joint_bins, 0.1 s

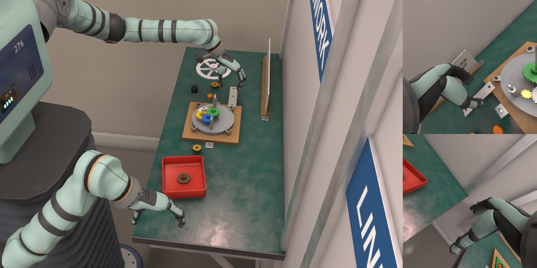R joints 17 14 -22 126 49 -118 59, 408 -114 163, 0 0 -100, 96 26 0, 81, tips 13 -10 103, 18 89 104, 3 90 105. L joints 7 49 5 83 73 -66 16, 458 504 81, 0 -9 -100, -100 -8 1, 45, tips 13 -10 105, 20 -68 105, 5 -68 105. Torso joints 333. Base. Camera 614 -592 928, -16 70 -70, 97 23 1

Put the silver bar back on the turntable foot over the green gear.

128 128 128 128 128 128 128 255 128 128 128 128 128 128 128 128 128 133 126 127 113 131 134 113 142 128 128 128 128 128 128 128 128 128 128 128 128 128
